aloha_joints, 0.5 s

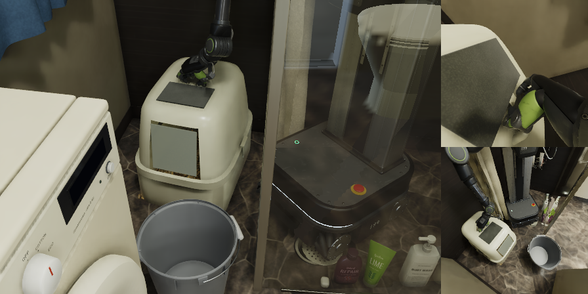R joints 73 67 37 90 24 53 -52, 305 -444 421, -22 -17 -96, 58 -82 1, 21, tips 18 25 97, 20 75 98, 6 50 71, -12 46 64, -26 44 58. Torso joints 568. Camera 972 710 1241, -43 -64 -64, -83 56 0
[1.275, 1.167, 0.650, 1.576, 0.417, 0.931, -0.900, 0.26, 0.018, 0.025, 0.097, 0.020, 0.075, 0.098, 0.006, 0.050, 0.071, -0.012, 0.046, 0.064, -0.026, 0.044, 0.058, 0.568]

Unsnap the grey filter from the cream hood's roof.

[1.276, 1.167, 0.650, 1.576, 0.417, 0.930, -0.900, 0.15, 0.018, 0.030, 0.098, 0.020, 0.066, 0.098, 0.006, 0.051, 0.070, -0.011, 0.046, 0.064, -0.026, 0.044, 0.058, 0.568]
